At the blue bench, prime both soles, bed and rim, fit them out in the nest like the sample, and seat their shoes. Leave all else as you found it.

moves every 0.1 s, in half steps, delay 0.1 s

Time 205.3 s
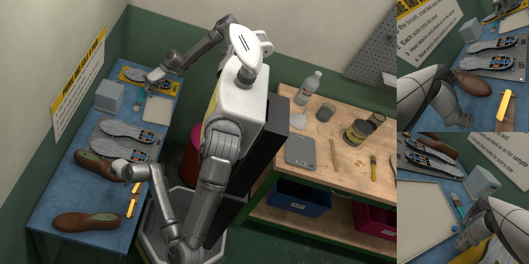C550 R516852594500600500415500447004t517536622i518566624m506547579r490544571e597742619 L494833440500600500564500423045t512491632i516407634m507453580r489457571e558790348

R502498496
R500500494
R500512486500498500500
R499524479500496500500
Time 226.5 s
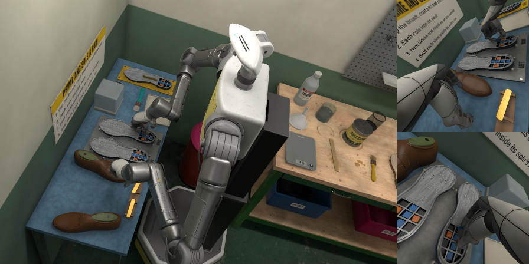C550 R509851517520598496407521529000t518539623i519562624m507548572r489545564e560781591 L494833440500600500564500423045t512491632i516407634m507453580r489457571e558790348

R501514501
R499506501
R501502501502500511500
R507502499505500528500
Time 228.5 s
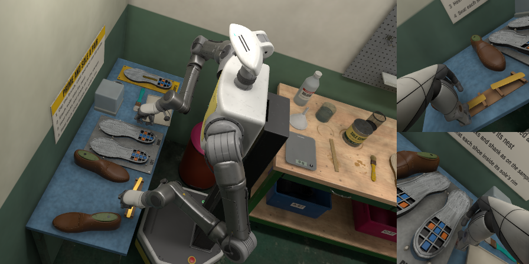C550 R512843535500600500400500498005t517536623i519565624m507548577r489544569e571764608 L511850413497599510600504495017t516474622i518429624m507453580r489457571e614792366

R516468587499456499500t500500499m500499504e542376565 Lt501495500i501504500
R514470585500456500500e542382551 Li500503500
R514470585500456500500e543388540 Lt501496500
R516468587499454499500m500500501e544394530 Lt500499500i500501500
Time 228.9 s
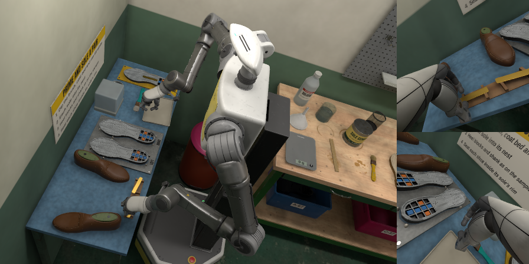C550 R515838551500600501405500469004t517536622i519565624m507547579r489543571e580739619 L511851412496599509600505497011t516469622i518432624m507453580r489457571e617792369

R516470581499458499500e540412520 Lt500497499i500504498m500500499r500500499
R511480553497474500500e521450508 Lt500499500i500501500m500500501r500500501
Li500501500m500500501r500500501
Lt500496499i501504499m500500499r500500499
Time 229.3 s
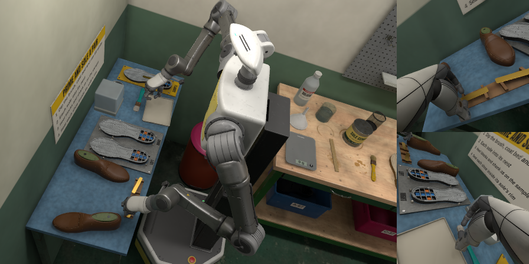C550 R517834563500600499413499451004t517536622i519565624m507547580r489543571e585727622 L511850412496599509600505497008t517467622i518433623m507453580r489457572e617792369

Lt500500501i500499500m500499500r500500499
Lt500499501
Lm500500501r500500501
L500500497
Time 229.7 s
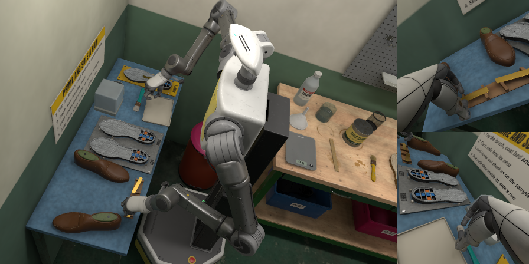C550 R517834563500600499413499451004t517536622i519565624m507547580r489543571e585727622 L511851412496599509600505497007t517466623i519432623m507453580r489457571e617792369

L499500496
hold
hold
hold
L497518514
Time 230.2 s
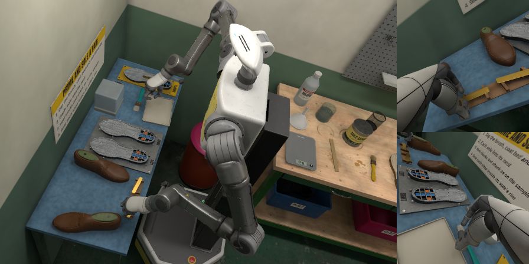C550 R517834563500600499413500451004t517536622i519565624m507547580r489543571e585727622 L511851412496599509600505497007t517466623i519432623m507453580r489457571e617792368

L492534529
L494532522
L498522507500498500500
L501512499
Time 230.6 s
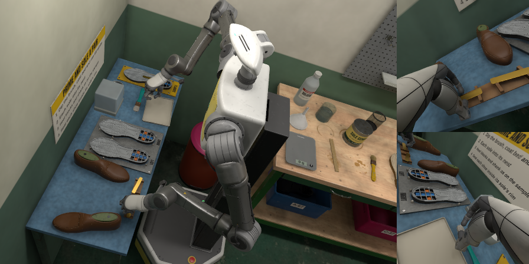C550 R517834563500600499413500451004t517536622i519565624m507547580r489543571e585727622 L509857416496599509600504498007t517466623i519432623m507453580r489457571e615796374

hold
hold
Lt501497500i500501501
Lt501494500i500504501
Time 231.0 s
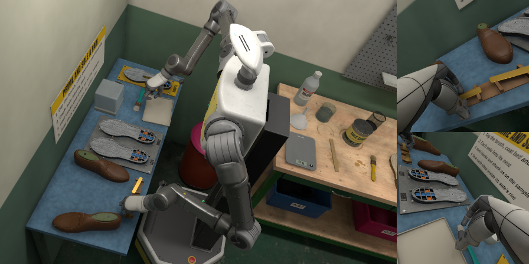C550 R517834563500600499413500451004t517536622i519565624m507547580r489543571e585727622 L509858416496599509600504498006t517465623i518432624m507453580r489457571e616796375

R501498499 Li500505500
Lt501494500i501506500
Lt500497499i500503498
Lt501495498i501505497m500500497r500500497
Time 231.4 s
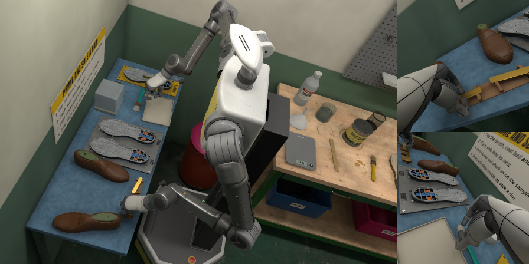C550 R517834563500600499413499451004t517536622i519565624m507547580r489543571e585727622 L509857416496599509600505498001t518461623i519435625m507453580r489457571e615796375

hold
Lt501494498i501505498m500500496r500500497
Lm500500497r500500497
Lt500495499m500500497r500500497
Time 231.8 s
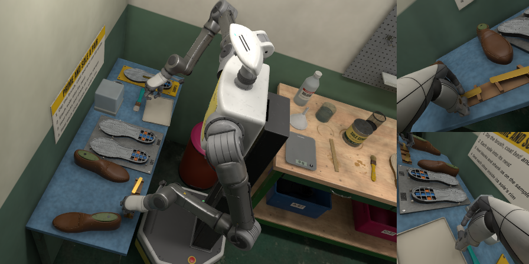C550 R517834563500600499413500451004t517536622i519565624m507547580r489543571e585727622 L509857416496599509600504498000t518460622i519436623m507453576r489457568e616796374

Lt500495499m500500497r500499497
L501500499
L502484496
L501468499500504500500
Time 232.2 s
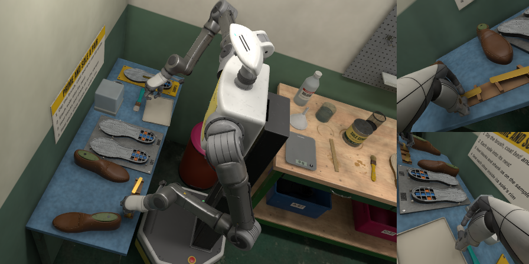C550 R517834563500600499413500451004t517536622i519565624m507547580r489543571e585727622 L509856416496599509600504498000t518460622i519436624m507453573r489456565e616796374

L495464518501514499500
L487468542500528497500
L478472567499544499500
L472478587500558497500
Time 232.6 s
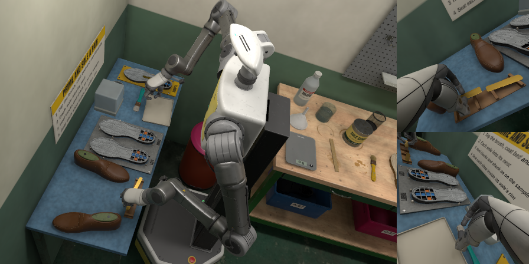C550 R517834563500600499413499451004t517536622i519565624m507547580r489543571e585727622 L506849428499600509596503472000t518459622i519436624m507453573r489456565e605797366

L471482595500564497500
L471480595500564497500
L471478595500564497500
L471480595502564496500
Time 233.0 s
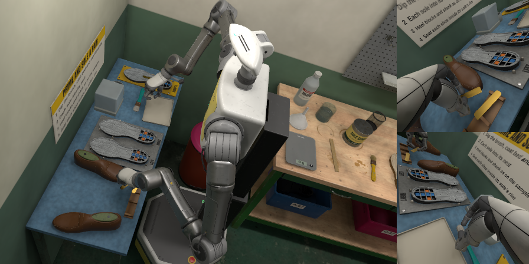C550 R517834563500600499413500451004t517536622i519565624m507547580r489543571e585727622 L501845446504600507576501435000t518460622i519436624m507453573r489456565e573799359

L470482597502564496500
L470486597500562497500
L471498595500562497500
L473510597502562496500
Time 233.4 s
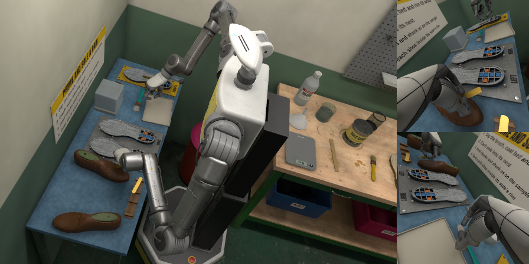C550 R517834563500600499413500451004t517536622i519565624m507547580r489543571e586727622 L494844470509600501533498406000t518460623i519436624m507453573r489456565e538796364

L471520595502562496500
L473528588503558497500
L481532564501542499500
L490530536501522499500
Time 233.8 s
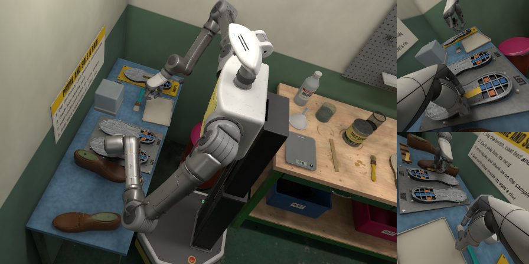C550 R517834563500600499413500451004t517536622i519565624m507547580r489543571e586727622 L489851486511599497497497400000t518460623i519436624m507453573r489456565e514790380

L498526513501510499500
L501520501
L501512499
hold
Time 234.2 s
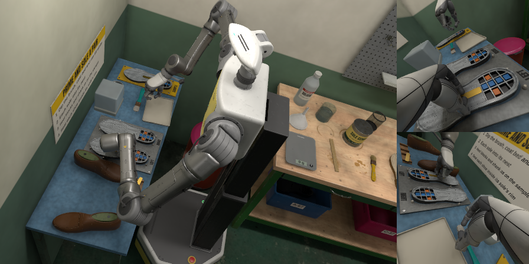C550 R517834563500600499413500451004t517536622i519565624m507547580r489543571e586727622 L489855487511599497495498400000t518460623i519436623m507453573r489456565e512790383

hold
R501506455500510500500t500499500i500502499 L500500500
R501512411499522501500t500498500 L499500501t500496499i500504499m500500499r500499499
R502514391499526501500 Lt500499500i500501500r500500499
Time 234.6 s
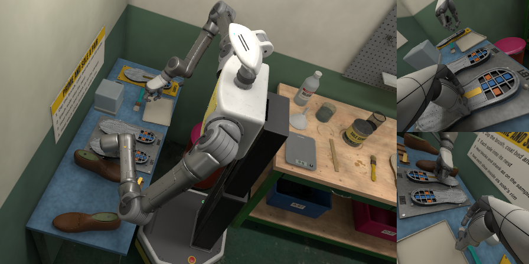C550 R517836551500600498408499461006t517535622i519567623m507547580r489543571e583733621 L489855488511599498495498400000t518460623i519437623m507453572r489455564e512790384

R501512392499526501500i499501500 Lt500500499i500499500m500500501r500501500
R502512394499524501500e455598463 L501498499t500501500m500500501r500501501
R502514394499524501500e453604453 L501492499i500498500
R502514394499524501500e458610441 L501478499t500502500i500498500
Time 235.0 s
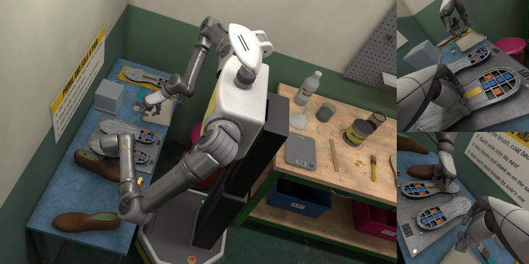C550 R517839531499600497403498476007t517534622i518567623m507547580r489543571e574754613 L489854488511599498495498400000t518461623i519435623m507453573r489456565e512790384

R502514394499526501500e463614431 L502464490501496501500t499504500i499497500
R502514394499526501500e466614417 L505462462500484503500t499506500i499497500m500500502r500500502
R503514395499526501500e470610407 L511466432498472504500i500499500m500500505r500500504
R502512394500524503500e475602397 L513468414500464506500t500502499m500500505r500500505
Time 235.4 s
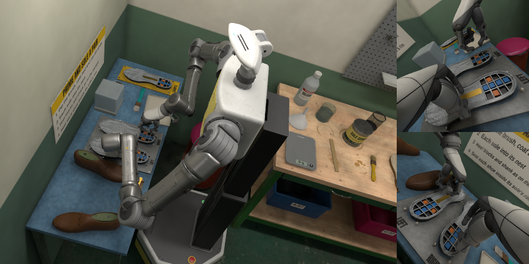C550 R517842505497600495400497498007t517534622i518567623m507547580r489543571e567779596 L489846478509600499510498400008t517466623i518432623m507453576r489456568e517790375

R502514394500524503500e481594389 L513470408500460506500m500500502
R502514394499526501500e485586382 L514470410498460507500m500500502r500500502
R502514397499526501500e493576378 L513472411498460507500m500500502
R502514400497524503500e497564377 L513472411497460506500r500500501
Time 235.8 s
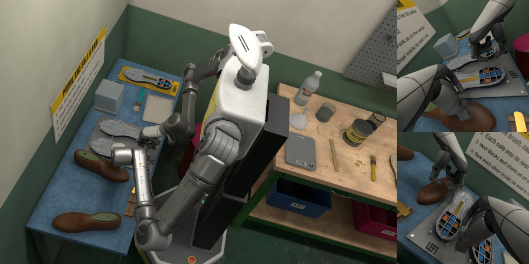C550 R517845485496600495401496515007t517534622i518567623m507547580r489543571e564798570 L491840461505600501535499406007t517466622i519432623m507453579r489456571e535791358

R503514398497524503500e500554374 L513472411497460506500
R502514397499526501500e503544371 L513470411498460507500
R502514397499526501500e504532370 L513472417497464506500
R502514397497524503500e505522374 L509484448497478503500
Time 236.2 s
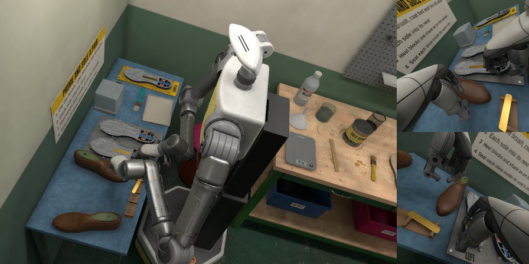C550 R517849462494600494406496534007t517534622i518567623m507547580r489543571e564808542 L493834442501600501561500420007t517466622i519433623m507453580r489456571e554789347

R502512405496522501500e509514384 L503496483499492501500
R500506445497514500500e505506429 L501500501499498501500
hold
hold
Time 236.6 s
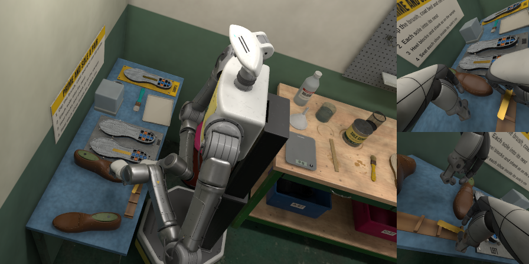C550 R516851449493600494410496544007t517534622i518567623m507547580r489543571e566810526 L494834439500600500564500423007t517466622i519433623m507453580r489456571e556789346

R503498503
L503498500
hold
R495508494
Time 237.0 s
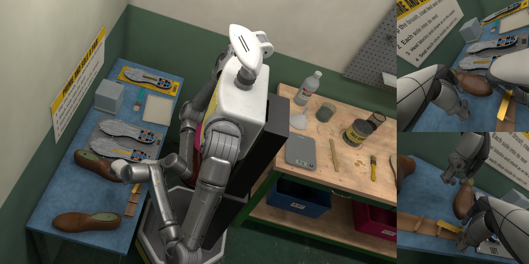C550 R516851449492600494410496544007t517534622i518567623m507547580r489543571e566810526 L494834440500600500564500423007t517466622i519433623m507453580r489456571e556789346

R483526485
R482534484
R492528491
R499516499
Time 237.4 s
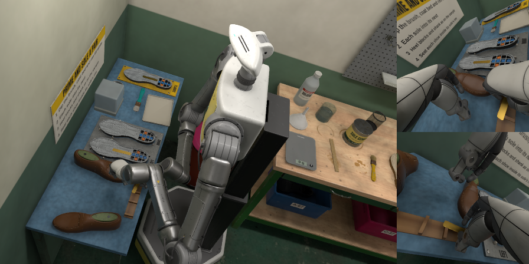C550 R513857446493600494410496544007t517534622i518567623m507547580r489543571e565809523 L494834439500600500564500423007t517466622i519433623m507453580r489456571e556789346

hold
hold
Rt500501500i500499500
Rt501504500i501496500
hold
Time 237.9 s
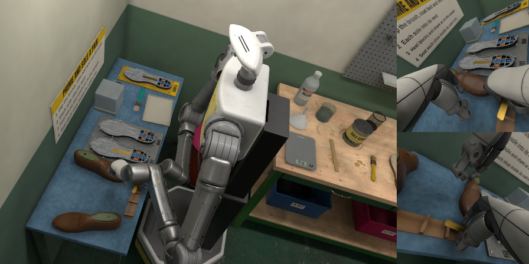C550 R513858446493600494410496544005t517535622i518566623m507547580r489543571e565809523 L494834440500600500564500423007t517466622i519433623m507453580r489456571e556789346

Rt501504500i501496500
Rt501504500i500496500
Rt500502499i500498499
Rt500504499i500496498m500500497r500500498
Rr500500497
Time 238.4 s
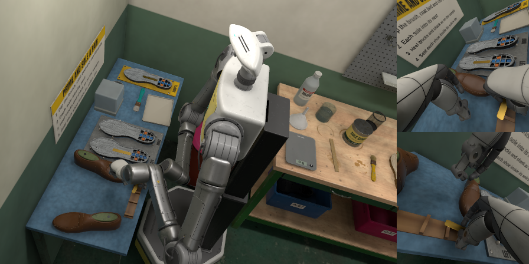C550 R513857446492600494410496544001t518538622i519563623m507547580r489543571e565809523 L494834440500600500564500423007t517466622i519433623m507453580r489456571e556789346

Rt500504499i500496498m500500496r500500497
Rt500504499m500500497r500500497
Rt500504499m500500497r500500497
Rt500504499m500500497r500501497
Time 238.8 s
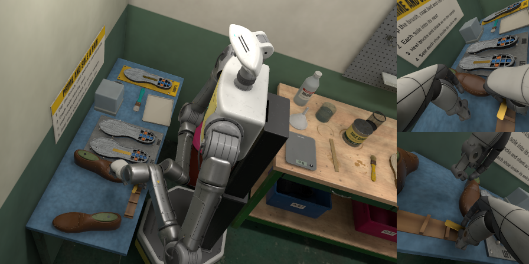C550 R513857446493600493410496544001t518538622i519563623m507547575r489544566e565809523 L494834440500600500564500423007t517466622i519433623m507453580r489456571e556789346

hold
R501498501
R503482503
R503466506500496500500e490496510
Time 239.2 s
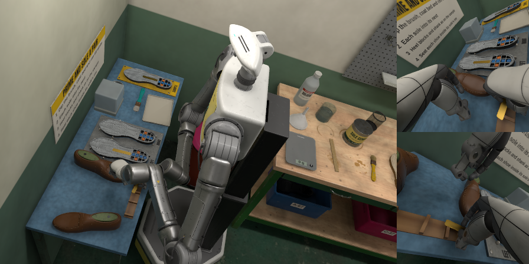C550 R513856446493600494410496544001t518538622i519563623m507547573r489544565e565809523 L494834440500600500564500423007t517466622i519433623m507453580r489456571e556789346

R498466524500484500500e480494540
R491474546500470500500e472488578
R483486573499454499500e459476623
R477494593500440497500e450454657
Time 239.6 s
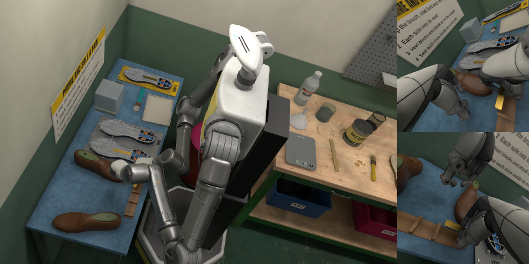C550 R511851455495600492403496523001t518538622i519563623m507547573r489544565e559807540 L494834439500600500564500423007t517466622i519433623m507453580r489456571e556789346

R475496602500434497500e446432668
R474496601500432497500e449412662
R476496600500432497500e453396651
R476496600499432496500e456382637
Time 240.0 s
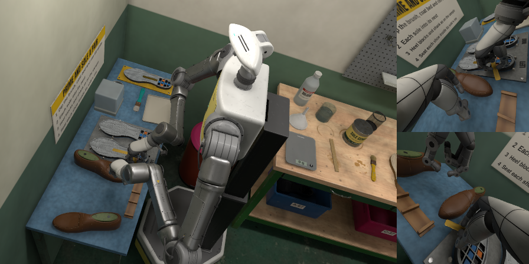C550 R506850477500600492404498473001t518538622i519563623m507547573r489544565e548789574 L494834440500600500564500423007t517466622i519433623m507453580r489456571e556789346

R474496601499432496500e458372619
R474496601499432496500e457366595
R475498602499434496500e452364572
R474498601499434496500e442362546
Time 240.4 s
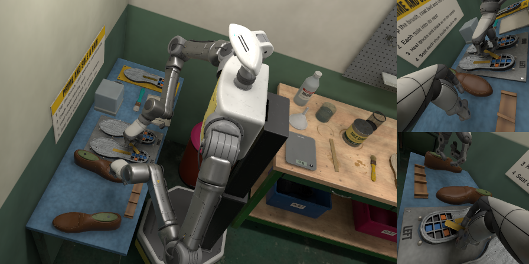C550 R500850501507600495434500425001t518538622i519563623m507547573r489544565e539761595 L494834440500600500564500423007t517466622i519433623m507453580r489456571e556789346

R473496600499432496500t500504499m500501499r500501499e427360519
R474496595499436496500t500504499
R479508571500456497500t500504498
R487520542500476497500t500504498
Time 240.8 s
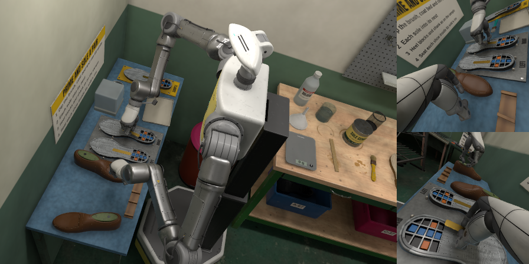C550 R495851519510599497467500406001t518538622i519563623m507548572r489545564e527738596 L494834440500600500564500423007t517466622i519433623m507453580r489456571e556789346

R497524517500488497500t499504498
R501520504501496499500t499504499
R503512500t499504499
Rt499504499
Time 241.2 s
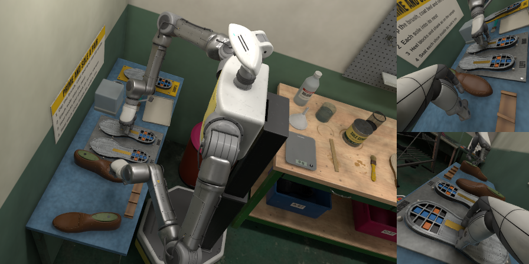C550 R495855520511599498470501404001t518538622i519563623m507548572r489545564e524739594 L494834440500600500564500423007t517466622i519433623m507453580r489456571e556789346

Rt499504499
Rt499504499
Rt499504498
Rt499504498 Lt499503504i499495505m499500505r500501501
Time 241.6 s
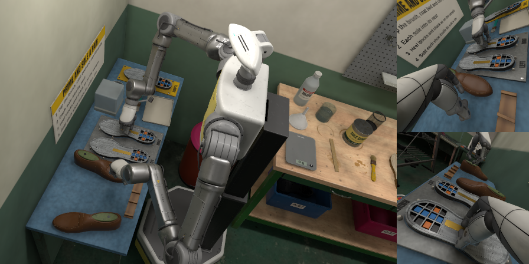C550 R495855520511599498470501405001t518538622i519563623m507548572r489545564e524739594 L494834440500600500564500423007t517466622i519433623m507453580r489456571e556789346

Rt499504498 Lt497515511i500481512m499498521r500502514
Rt499504499 Lt494531513i502466512m498477545r499492540
Rt499504499 Lt493536507i504465505m497442548r497452557
Rt499504499 Lt495529500i506480500m501444531r499433543
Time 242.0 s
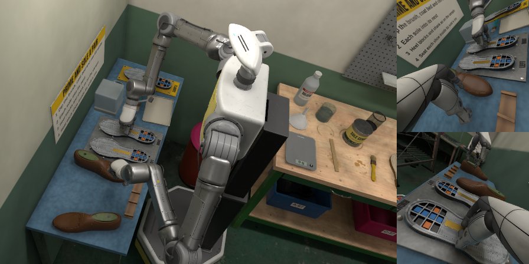C550 R495855520511599498470501405001t518538622i519563623m507548572r489545564e524739594 L494834440500600500564500423064t511495636i520398637m504430626r488446615e556789346

Rt499504498 Li505489498r501443517
Rt499504498 Lm502483500r501473500
Rt499504498 Lr501490498
Rt499504499
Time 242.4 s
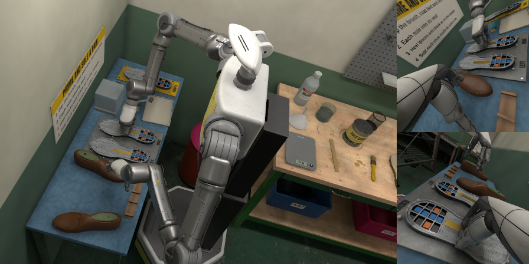C550 R495855520511599498470501405001t518538622i519563623m507548572r489545564e524739594 L494834440500600500564500423104t509510633i525387635m506389635r489388631e556789346

Rt499504499 L497498503500490500500t501495501i500503501m500504500r500502500
R504498499500496500500t499504499 L487498512504466502500t501492501i500507501m500509500r500507500
R506498500t499503499i500497499 L478498521507446502500t502489500i500509500m500512500r500510500
R504498502500498500500t500501500i500499500 L474498525507438502500t502490500i500510500m500511500r500511500
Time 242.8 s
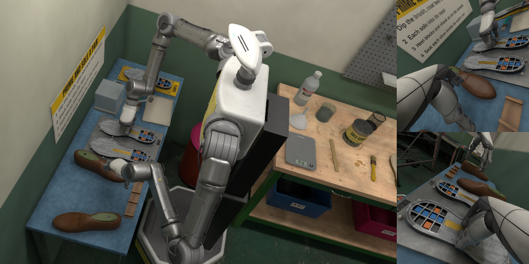C550 R495855520511599498472501404001t518538622i519563623m507548572r489545564e524739594 L491834442500600503579502439089t510502634i525395636m506397635r489395631e562796355

Rt500499500i500501500 L474498525506436503500t502490500i500509499m500505500r500511500
L472496523506436503500t501496500i500504500m500505500r500505500
R501490499t500498500i500502500 L472498523506436503500t501496500i500504500m500504500r500504500
R501472499t500498500 L474498522506436503500t500499500i500501500m500501500
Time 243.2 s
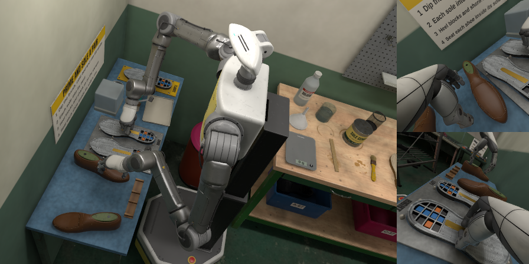C550 R495854520511599498472501404003t517537622i519564623m507548572r489545564e523738594 L484833448496600508598505482073t511493634i525403635m506405635r489404631e571809379

R508460512501506501500t500497500i500502500m500500501r500500501 L475498523506436503500t500494500i500505500m500501500r500502500e505526608
R523462539503520503500i500502500m500499504r500499504 L475498523506436503500t500499500i500501500m500501500e472514576
R535468563501534504500m500499506r500499505 L474498525506438503500t500498500i500501500e445506552
R541470576501540504500m500499506r500499505 L474498525506438503500t500502500i500501500e429502544
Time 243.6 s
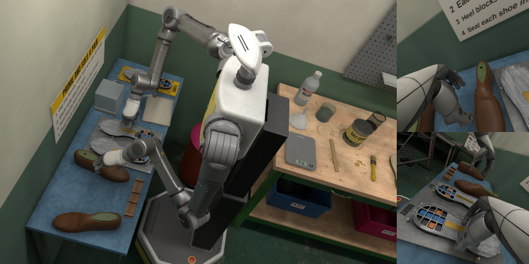C550 R500846530508600498455501411006t517534622i519567623m507547577r489544568e535734604 L477833454490599510593506536068t512490634i525406635m506406635r489406631e567812397

R544470579503540506500 L474502525507438502500i500501500e433500554
R543470578504542504500r500499502 L474506522507438502500e455500578
R541470576504542504500m500500501 L474508522507438502500e471496598
R543470578503542506500 L474512522506438500500e467490594
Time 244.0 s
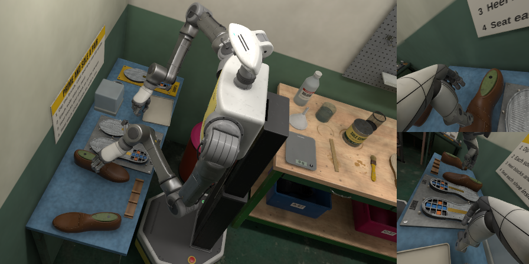C550 R509839547504600498430502429006t517534622i519567623m507547580r489543571e563733617 L471835459485598509566503575069t512491634i525407635m506406635r489406631e558812412

R543470578503542506500r500500501 L474516522506438500500e447484572
R543472578504542507500 L472518523507438502500e429480553
R535476563504534504500 L475514518506448503500e435480539
R520486533503518503500 L487506507501472501500e464488523
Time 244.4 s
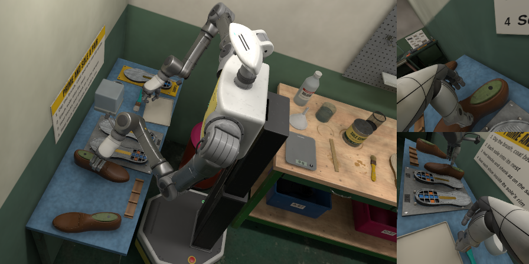C550 R517834563500600500413500450006t517534622i519567623m507547580r489543571e588730622 L465838464480598506531501595069t512491634i525407635m506406635r489406631e545809425

L497500500e488496508
Le497500503
hold
hold
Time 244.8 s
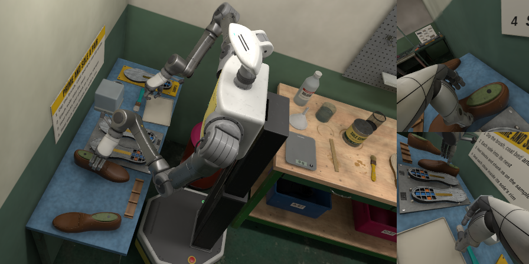C550 R517834563500600500413500451006t517534622i519567623m507547580r489543572e590730622 L465838464480598506530501595069t512491634i525407635m506406635r489406631e544808426

hold
R502498496
hold
hold
hold
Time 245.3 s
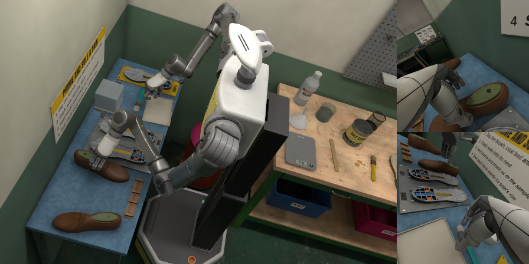C550 R517834563500600500413500451006t517534622i519567623m507547580r489543572e590730622 L465838464480598506530501595069t512491634i525407635m506406635r489406631e544808426

L500516497503498500500e490498493
L499534499503496500500e485498484
L500540497e489498488
L502538496
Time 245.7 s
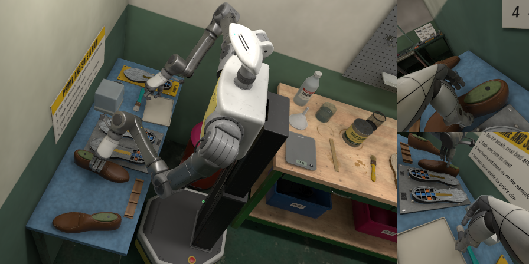C550 R517834563500600500413500451006t517534622i519567623m507547580r489543572e590730622 L465846464480598506528500596069t512491634i525407635m506406635r489406631e543808423

L503536497
L503532497t500498500i500502500m500502500r500502500
L501520499t501495500i500505500m500505500r500505500
Lm500505500r500505500
